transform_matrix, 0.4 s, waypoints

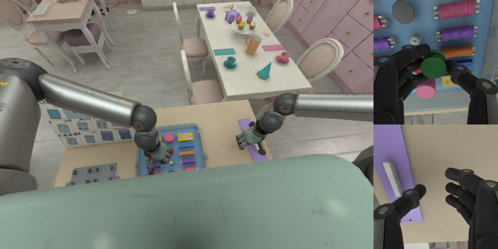R 323 -344 106, 0 2 -100, -3 100 2, 28, tips 0 -24 145, 23 22 146, 0 22 146, -23 22 147. L 297 97 142, 0 0 -100, 21 98 0, 28, tips 0 21 144, 23 -16 145, 0 -25 147, -23 -16 145. Base. Camera 118 -10 780, 46 -6 -88, -12 -99 0
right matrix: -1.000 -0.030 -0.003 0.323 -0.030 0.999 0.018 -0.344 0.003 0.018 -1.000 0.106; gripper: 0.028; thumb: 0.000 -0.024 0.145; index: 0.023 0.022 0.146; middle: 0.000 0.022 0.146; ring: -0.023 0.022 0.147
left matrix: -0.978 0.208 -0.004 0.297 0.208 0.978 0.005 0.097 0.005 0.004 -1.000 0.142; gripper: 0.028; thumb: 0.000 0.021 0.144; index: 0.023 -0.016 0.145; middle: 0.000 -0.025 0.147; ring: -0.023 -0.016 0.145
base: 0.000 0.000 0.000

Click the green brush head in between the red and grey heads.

right matrix: -0.999 -0.040 0.003 0.346 -0.040 0.999 0.010 -0.431 -0.003 0.010 -1.000 0.080; thumb: 0.000 -0.024 0.144; index: 0.023 0.022 0.147
left matrix: -0.978 0.209 -0.005 0.284 0.209 0.978 0.000 0.053 0.005 -0.001 -1.000 0.109; gripper: 0.014; thumb: 0.000 0.014 0.142; middle: 0.000 -0.014 0.144; ring: -0.023 -0.017 0.145
